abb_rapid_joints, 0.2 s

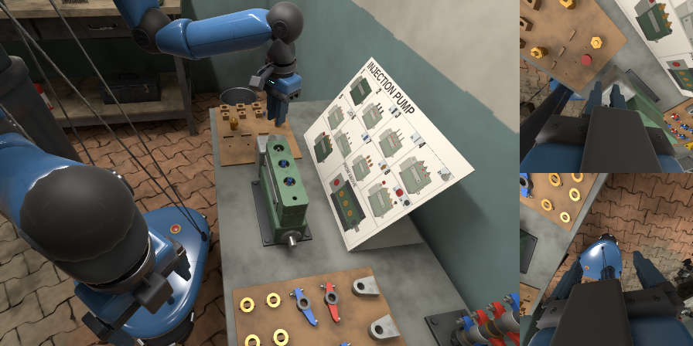R joints 30 -8 121 0 -113 0, 333 -360 182, 0 0 -100, -50 -87 0, 94. L joints -15 12 95 0 -107 60, 493 107 169, 0 0 -100, 71 -70 0, 19. Torso joints 795. Base. Camera 476 -474 590, -2 67 -74, 100 7 3
T_ROB_R: MoveAbsJ [29.9,-8.3,121.3,0.1,-113.1,0.2], vmax, fine, tool0;
T_ROB_R: g_MoveTo 94.0;
T_ROB_L: MoveAbsJ [-14.6,12.1,95.2,0.1,-107.3,60.1], vmax, fine, tool0;
T_ROB_L: g_MoveTo 19.1;
Set_torso [795.3];
Set_base [0.0,0.0,0.0];

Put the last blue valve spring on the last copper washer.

T_ROB_R: MoveAbsJ [29.8,-8.3,121.3,0.1,-113.1,0.2], vmax, fine, tool0;
T_ROB_L: MoveAbsJ [-8.1,9.3,95.7,0.1,-104.9,46.5], vmax, fine, tool0;
Set_base [-0.1,0.0,0.0];
